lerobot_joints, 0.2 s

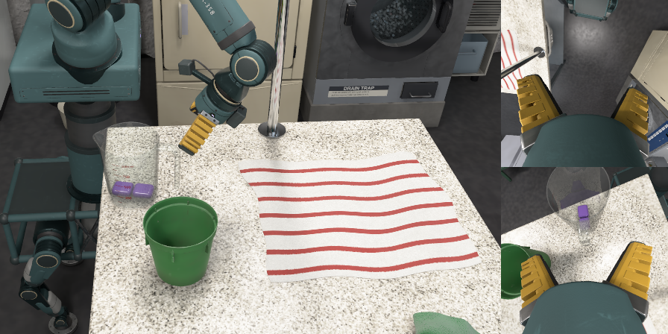R joints 36 23 -12 100 -28 76 -18, 288 -533 178, -56 13 -82, 22 98 1, 87. L joints -46 14 -4 95 -14 85 45, 393 -19 460, 0 0 -100, 0 100 0, 87. Torso joints 180. Camera 239 -1486 848, 14 77 -62, 99 -13 6
{"right_j1.pos": 36.3, "right_j2.pos": 23.4, "right_j3.pos": -11.6, "right_j4.pos": 99.8, "right_j5.pos": -27.7, "right_j6.pos": 76.4, "right_j7.pos": -17.6, "right_grip.pos": 100, "left_j1.pos": -46.2, "left_j2.pos": 14.0, "left_j3.pos": -4.0, "left_j4.pos": 95.0, "left_j5.pos": -13.8, "left_j6.pos": 84.9, "left_j7.pos": 45.1, "left_grip.pos": 100, "t1.pos": 179.6}

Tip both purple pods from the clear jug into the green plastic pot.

{"right_j1.pos": 36.5, "right_j2.pos": 23.8, "right_j3.pos": -11.7, "right_j4.pos": 100.5, "right_j5.pos": -27.8, "right_j6.pos": 74.9, "right_j7.pos": -17.4, "right_grip.pos": 100, "left_j1.pos": -46.1, "left_j2.pos": 14.0, "left_j3.pos": -4.0, "left_j4.pos": 95.0, "left_j5.pos": -13.8, "left_j6.pos": 84.9, "left_j7.pos": 45.1, "left_grip.pos": 100, "t1.pos": 179.7}
